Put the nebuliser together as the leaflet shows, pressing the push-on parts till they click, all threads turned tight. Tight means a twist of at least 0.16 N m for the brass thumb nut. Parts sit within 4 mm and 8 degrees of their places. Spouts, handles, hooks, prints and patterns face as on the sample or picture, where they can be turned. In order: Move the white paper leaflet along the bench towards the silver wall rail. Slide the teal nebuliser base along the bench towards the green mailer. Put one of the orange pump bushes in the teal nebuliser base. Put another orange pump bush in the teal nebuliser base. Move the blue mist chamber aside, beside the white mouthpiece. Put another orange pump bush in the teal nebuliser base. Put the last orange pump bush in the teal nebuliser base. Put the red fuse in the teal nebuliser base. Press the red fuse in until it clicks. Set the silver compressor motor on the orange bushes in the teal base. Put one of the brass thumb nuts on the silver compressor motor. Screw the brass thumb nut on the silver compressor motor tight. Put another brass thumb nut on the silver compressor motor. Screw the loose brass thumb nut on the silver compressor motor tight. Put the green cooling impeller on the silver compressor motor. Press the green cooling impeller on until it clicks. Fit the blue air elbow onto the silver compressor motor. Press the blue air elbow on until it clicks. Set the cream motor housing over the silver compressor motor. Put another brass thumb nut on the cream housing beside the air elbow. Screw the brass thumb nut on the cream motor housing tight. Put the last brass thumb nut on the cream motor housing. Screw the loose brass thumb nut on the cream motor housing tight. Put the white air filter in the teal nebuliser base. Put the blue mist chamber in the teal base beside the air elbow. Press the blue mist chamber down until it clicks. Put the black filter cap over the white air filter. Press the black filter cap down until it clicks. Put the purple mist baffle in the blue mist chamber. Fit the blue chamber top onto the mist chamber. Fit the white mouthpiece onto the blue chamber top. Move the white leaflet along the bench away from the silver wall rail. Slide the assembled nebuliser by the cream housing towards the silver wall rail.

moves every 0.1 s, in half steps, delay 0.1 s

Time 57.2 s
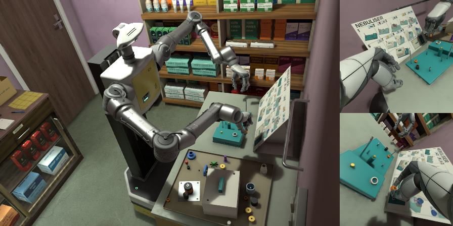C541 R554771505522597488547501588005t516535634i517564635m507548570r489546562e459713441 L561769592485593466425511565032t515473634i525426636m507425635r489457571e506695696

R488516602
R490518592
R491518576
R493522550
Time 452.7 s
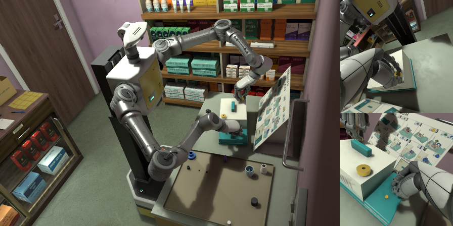C541 R539781513506596529599492506000t518546633i526560636m506556632r489544570e453728429 L561764566500600499600500509012t516463633i526435634m504435635r489456564e547692639

L492498496501582497500t502469486
L495498498499582498500t502472488i497516494m501514493r500499498e507502444
L496498500500560500500t500487496i499508498m501506498r500499500
Lt500501500i500502500m500499500r500500501
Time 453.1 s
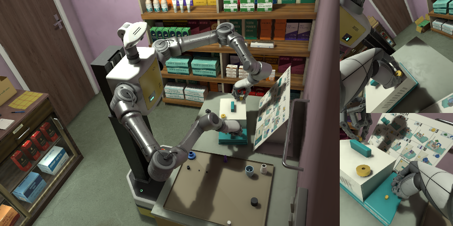C541 R539781513506595529599492506000t518546633i526560636m506556632r489544570e453728429 L560764565500600499590500457013t516463633i526431635m504436635r489455561e549693628

Li500502500
L501500504501500497500i500501499m500496500r500501501
Lt500500499i500501499
Lt500500499i500499499m500497500
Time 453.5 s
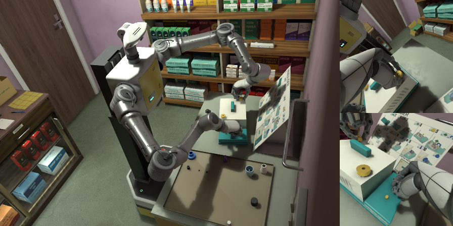C541 R539781513507595529599491506000t518546633i526560636m506556632r489544570e453728429 L560764565500600500588500452018t516466634i526430635m504433635r489455562e549693626

Lt499505500i500495500m500494501r500500502
Lt499507500i499494500m501492500r500501505
Lt499506501m502495501r500501506
Lt500502501i500499500m502499500r500501506
